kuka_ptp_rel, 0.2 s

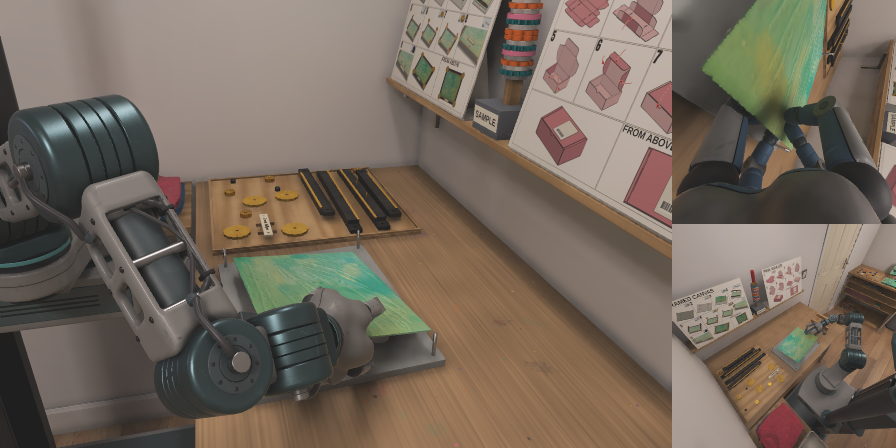R joints 99 -44 60 83 -75 38 -19, 438 -272 69, 42 73 -54, 81 -3 59, 9, tips 0 -15 152, 13 0 152, 0 13 153, -12 0 157. Torso joints 556. Base. Camera 279 -845 520, 21 87 -44, 97 -24 1

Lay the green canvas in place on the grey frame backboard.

PTP_REL {A1 0.06, A2 -0.05, A3 0.52, A4 -0.24, A5 1.23, A6 0.16, A7 -1.03}
GRIP(0.0)
SET_index({index_x 0.4, index_y 0.0, index_z 0.9})
SET_middle({middle_x 0.0, middle_y 1.0, middle_z -0.1})
SET_ring({ring_x 0.2, ring_y 0.0, ring_z -1.2})
